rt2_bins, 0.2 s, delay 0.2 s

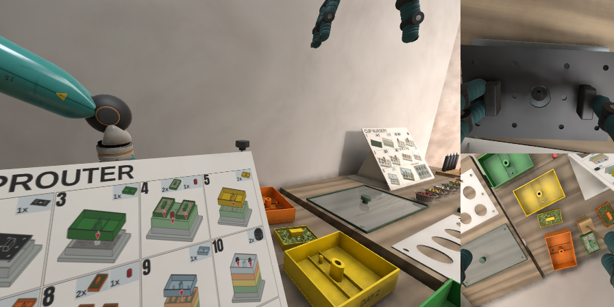R 499 -203 459, 0 0 -100, 0 100 0, 126, tips 0 -72 146, 12 71 147, -12 71 147. L 517 262 96, 11 6 -99, 51 -86 1, 98, tips 0 60 146, 12 -55 147, -12 -55 147. Base. Camera 201 5 314, 98 5 -20, 5 -100 0

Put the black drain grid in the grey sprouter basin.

0 111 116 96 128 127 125 67 128 131 128 128 121 128 128 121 128 128 128 128 128 128 128 87 128 128 128 128 128 128 128 128 128 128 128 128
